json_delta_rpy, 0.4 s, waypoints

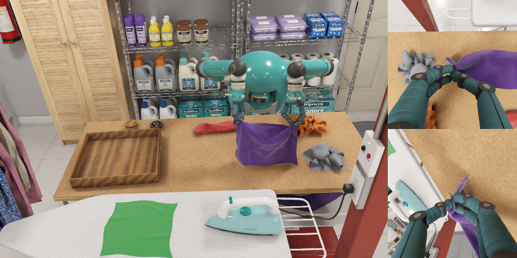R 669 -178 240, 33 -1 -95, -88 37 -31, 0, tips 0 -7 143, 12 9 145, -12 9 145. L 670 67 223, 34 0 -94, -3 -100 -1, 0, tips 0 5 142, 12 -6 144, -12 -8 145. Base. Camera 1927 -270 1102, -81 -7 -58, -5 100 -5

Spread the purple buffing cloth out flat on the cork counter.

{"right": {"position": {"x": -3.9, "y": -0.4, "z": -24.4}, "rotation": {"roll": 0.2, "pitch": 1.8, "yaw": -0.5}, "thumb": {"thumb_x": 0.0, "thumb_y": 15.9, "thumb_z": -8.4}, "index": {"index_x": 0.0, "index_y": -13.8, "index_z": -6.3}, "middle": {"middle_x": 0.0, "middle_y": -13.7, "middle_z": -6.3}}, "left": {"position": {"x": -4.2, "y": -0.4, "z": -23.3}, "rotation": {"roll": -0.2, "pitch": 1.9, "yaw": 0.0}, "thumb": {"thumb_x": 0.0, "thumb_y": -14.9, "thumb_z": -8.2}, "index": {"index_x": 0.0, "index_y": 12.4, "index_z": -5.9}, "middle": {"middle_x": 0.0, "middle_y": 13.7, "middle_z": -6.2}}}
